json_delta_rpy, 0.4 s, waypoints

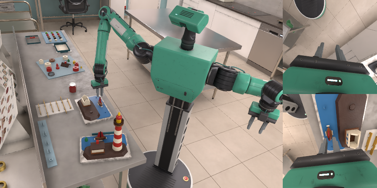R 140 -524 107, 0 1 -100, 84 -55 0, 18. L 305 450 411, 0 -2 -100, 1 100 -2, 40. Base. Camera 1270 295 1085, -76 -33 -56, -46 88 10

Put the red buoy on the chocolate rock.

{"right": {"position": {"x": 24.3, "y": -4.2, "z": 33.9}, "rotation": {"roll": -0.1, "pitch": 0.0, "yaw": 15.2}, "grip": 0.18}, "left": {"position": {"x": 0.0, "y": 0.2, "z": -0.1}}, "base": {"forward": 0.1, "left": 0.2, "turn_left": 0.0}}
